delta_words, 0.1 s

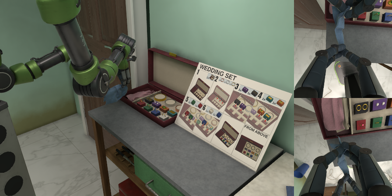R -138 584 1250, 6 100 3, 58 0 -82, 0, tips 0 -6 146, 12 5 147, -12 6 148. L -220 579 1185, 29 93 22, 61 0 -80, 0, tips 0 2 145, 12 -2 146, -12 -9 147. Camera 1514, -2 47 88, 100 4 0

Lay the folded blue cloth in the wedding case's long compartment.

R left 9 up 1 away 22 tipaway 1 ccw 1 tipright 1t500508497i500495498m500491497 L left 10 up 1 away 22 tipaway 1 ccw 1 tipright 1t500486492i500511494m500512495
